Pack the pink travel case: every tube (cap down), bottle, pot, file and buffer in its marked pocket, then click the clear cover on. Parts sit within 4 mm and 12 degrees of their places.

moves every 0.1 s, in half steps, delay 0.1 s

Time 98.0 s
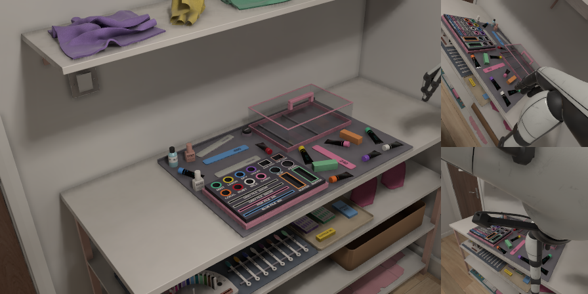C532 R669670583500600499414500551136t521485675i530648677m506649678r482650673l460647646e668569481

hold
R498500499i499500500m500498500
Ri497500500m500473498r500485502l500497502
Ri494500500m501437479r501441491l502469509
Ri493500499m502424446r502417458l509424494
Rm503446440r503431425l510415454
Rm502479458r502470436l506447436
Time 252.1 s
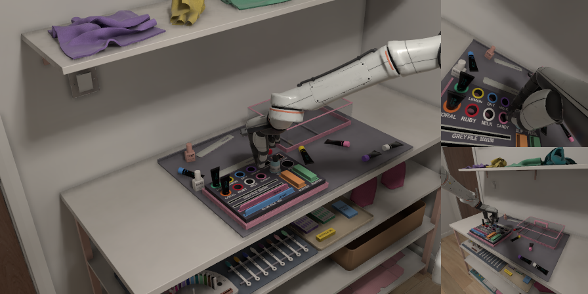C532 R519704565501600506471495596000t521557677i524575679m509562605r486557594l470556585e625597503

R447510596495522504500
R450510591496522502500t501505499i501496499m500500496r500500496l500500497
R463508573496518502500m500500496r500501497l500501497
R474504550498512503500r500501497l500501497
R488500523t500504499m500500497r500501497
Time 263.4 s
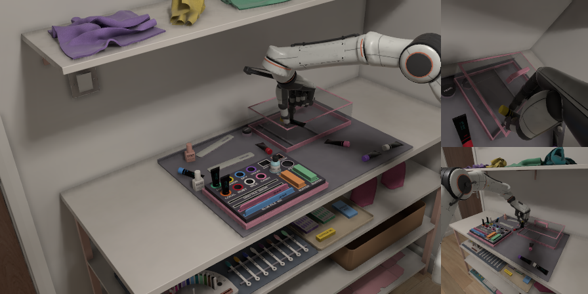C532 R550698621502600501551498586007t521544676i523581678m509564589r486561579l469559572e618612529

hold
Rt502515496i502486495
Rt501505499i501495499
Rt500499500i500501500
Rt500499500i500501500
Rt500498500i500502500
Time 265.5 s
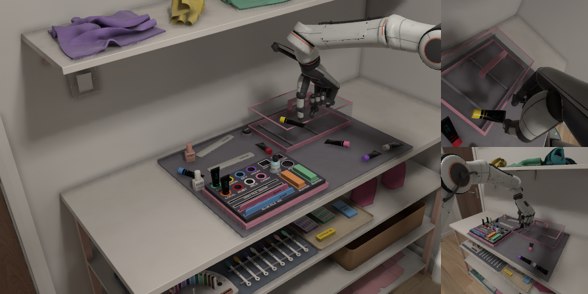C532 R566694616476596483575529560019t521538676i522595678m509561605r486557594l469556584e629605530

R568520473475552541500
R559522472479554543500
R550524472482554545500
R537524473488552547500
R524522475494552548500
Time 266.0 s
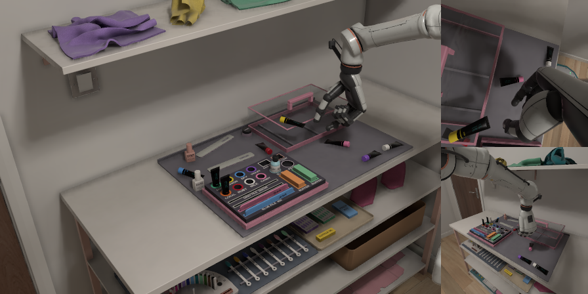C532 R579699609431572489571569512019t521538676i522595678m509561605r486557594l469556584e648594525

R509516482499550544500
R497514486503548542500
R487510490506542536500
R483508494507534527500
R477506495507528523500
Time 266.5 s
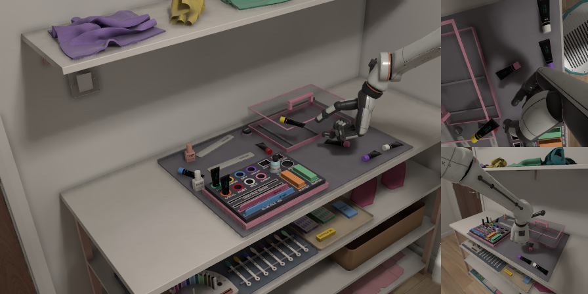C532 R577701607412540525538592489019t521538676i522595678m509561605r486557594l469556584e658588514

R476506497508526521500
R478504498507524519500
R482504499507518516500
R482502499508516514500
R487504499505514510500
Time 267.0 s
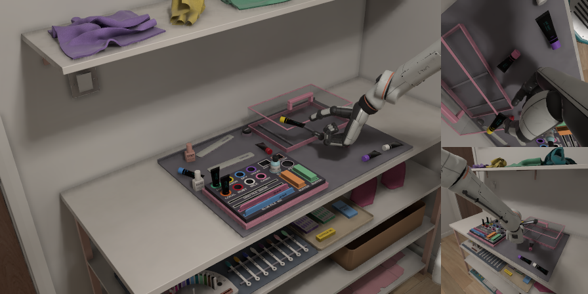C532 R570702608414521546519598490019t521538676i522595678m509561605r486557594l469556584e657588511

R492502498
hold
hold
Rm499500500
R500500500502500501500
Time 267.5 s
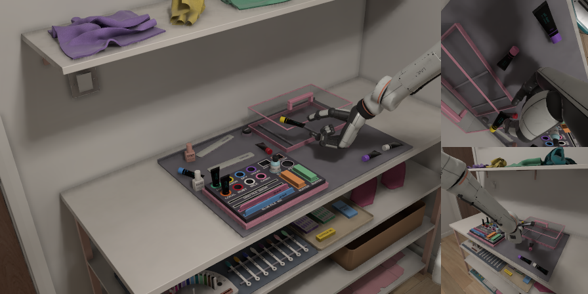C532 R569702609416518551515598490019t521538676i522595678m509561605r486557594l469556584e656588511

R495500504t500504500i501497500
R482500515500496500500t500505500
R468498525500492500500i500497500
R465498528500492500500t500504500i500497500
R470498522t500504500i500497500
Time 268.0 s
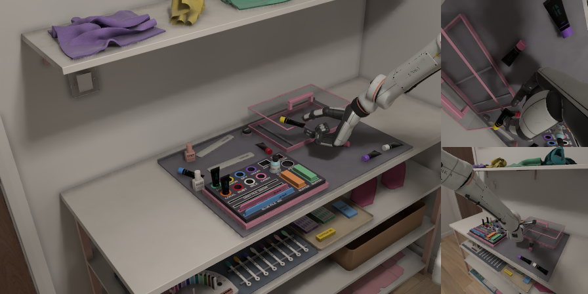C532 R564702612414517548515599492013t522543676i523593678m508561605r486557594l469556584e654589515

R487498511500498500500i501496500
Rt500504500m499501501
Rt500504500i501496500
Ri500495500
Rt499504500i500495500
